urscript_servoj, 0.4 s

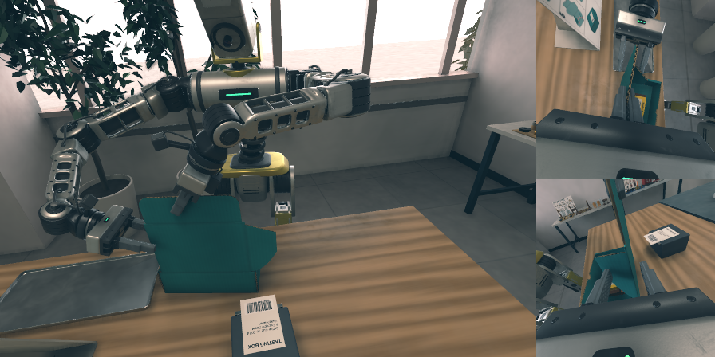R joints 63 57 -83 79 -26 64 -99, 467 -180 179, -1 94 -35, 100 0 -3, 50. L joints 96 13 -95 77 -64 58 -33, 482 -99 273, -3 -57 -82, -100 2 3, 2. Torso joints 468. Base. Camera 943 115 584, -88 -5 -48, -2 100 -6
servoj([1.0997, 0.9947, -1.4408, 1.3723, -0.4522, 1.1213, -1.7203]) # right
rq_move(140) # right
servoj([1.6766, 0.2252, -1.6550, 1.3399, -1.1143, 1.0155, -0.5735]) # left
rq_move(250) # left
set_torso([0.468])
set_base([0.000, 0.000, 0.0000])

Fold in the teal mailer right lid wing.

servoj([1.1032, 0.9480, -1.4367, 1.3652, -0.4622, 1.0840, -1.7037]) # right
rq_move(252) # right
servoj([1.6730, 0.2275, -1.6617, 1.3440, -1.1224, 1.0027, -0.5615]) # left
rq_move(255) # left
set_base([0.000, 0.000, 0.0004])
